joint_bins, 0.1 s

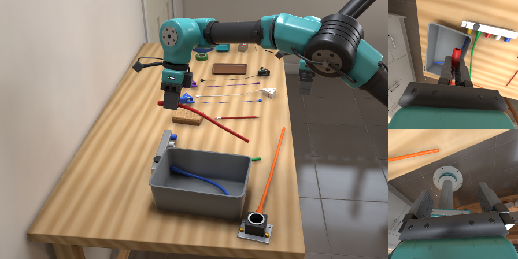R joints -29 33 111 -24 48 31, 544 -43 174, 0 0 -100, 28 -96 0, 94. L joints 2 44 57 -34 78 29, 758 444 279, 5 24 -97, 42 -89 -19, 12. Camera 135 1244 846, 48 -69 -54, -84 -54 -4

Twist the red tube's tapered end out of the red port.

128 128 128 128 128 128 255 135 129 120 135 129 117 0
